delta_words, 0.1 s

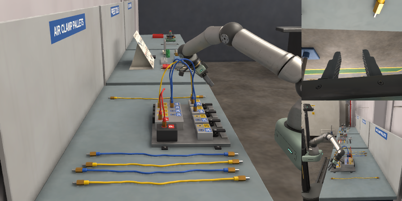R 309 450 1736, 62 78 9, -15 1 99, 41. Base. Camera 552, -1 30 95, 100 2 0

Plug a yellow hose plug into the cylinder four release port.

R left 25 down 17 away 39 tipaway 3 ccw 13 tipright 8 B500500500
